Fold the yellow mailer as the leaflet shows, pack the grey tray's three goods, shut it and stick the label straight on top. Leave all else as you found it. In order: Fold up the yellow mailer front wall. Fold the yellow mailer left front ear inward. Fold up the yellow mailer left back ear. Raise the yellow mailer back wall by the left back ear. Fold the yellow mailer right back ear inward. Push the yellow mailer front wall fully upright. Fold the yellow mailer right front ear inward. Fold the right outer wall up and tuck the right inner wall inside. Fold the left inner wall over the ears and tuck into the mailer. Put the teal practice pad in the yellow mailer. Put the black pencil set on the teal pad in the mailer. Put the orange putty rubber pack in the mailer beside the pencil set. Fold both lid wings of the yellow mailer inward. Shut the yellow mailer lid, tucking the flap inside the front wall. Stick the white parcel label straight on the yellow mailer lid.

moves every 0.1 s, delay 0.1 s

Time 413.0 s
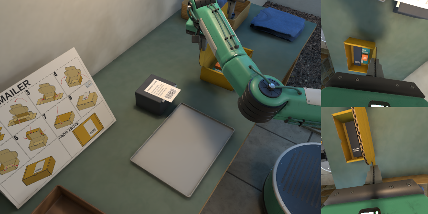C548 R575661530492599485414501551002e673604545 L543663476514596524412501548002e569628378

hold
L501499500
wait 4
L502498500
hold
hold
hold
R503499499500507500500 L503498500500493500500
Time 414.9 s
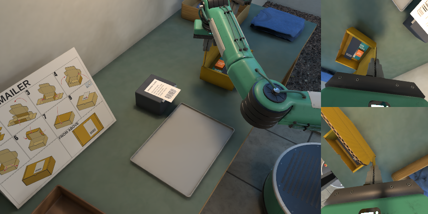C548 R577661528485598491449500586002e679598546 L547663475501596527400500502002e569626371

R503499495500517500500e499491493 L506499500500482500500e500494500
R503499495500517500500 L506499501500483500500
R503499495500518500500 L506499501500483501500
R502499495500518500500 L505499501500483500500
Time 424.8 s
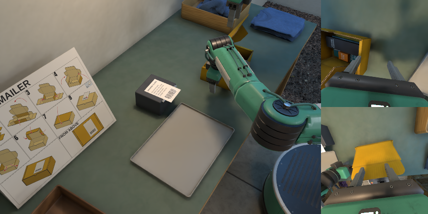C548 R571644494500600500550500586061e661594521 L559691459515595527452531418081e571626356

R513508493
R521514488
R527520485
R529524484
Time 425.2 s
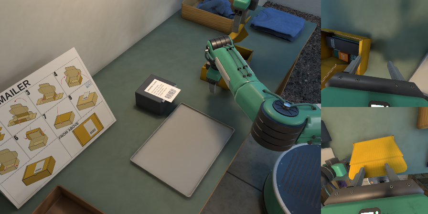C548 R579650489499600501551500586061e666592526 L559691459515595527452531418081e571626356

R529528484e510497511
R526531486
R523533487
R521535489
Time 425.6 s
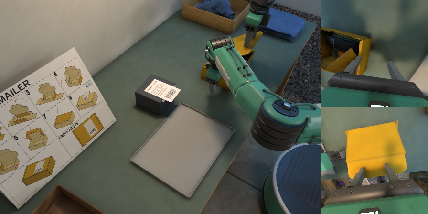C548 R589661483500600501551500586061e669591530 L560691460515595527452531418081e571626356

R519535490500499500500
R516534491501499502500
R514531492503500505500
R514529493503500506500
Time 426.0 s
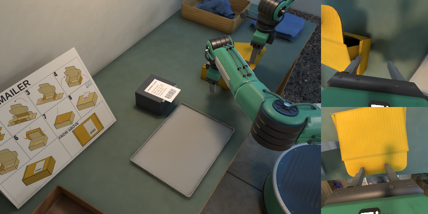C548 R598678479496600503550500586061e669594533 L560691460515595527452531418081e571626356

R512527494503500506500
R507526497503500506500e497498494
R502525499503500506500
R500524500503500505500
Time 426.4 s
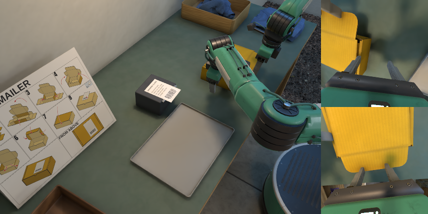C548 R601689477487599508550500586061e668593530 L560691460515595527452531418081e571626356

R500524501503500504500
R500524501502500504500
R499522502501500503500
R495508504500500502500
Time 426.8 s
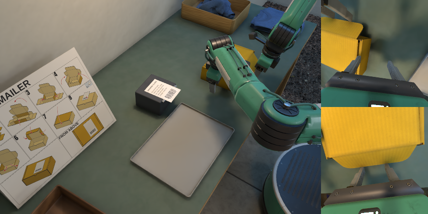C548 R601697477481597512550499586061e666594528 L560691460515595527452531418081e571626356

R491493506
R489483507
R489482507499500499500
R489482507499500498500
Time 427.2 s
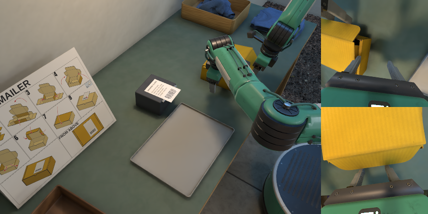C548 R598695479481597512551500586061e666594528 L560691460515595527452531418081e571626356

R490482506498499497500
R490482506498499497500
R490484506498499497500
R488487507497499495500
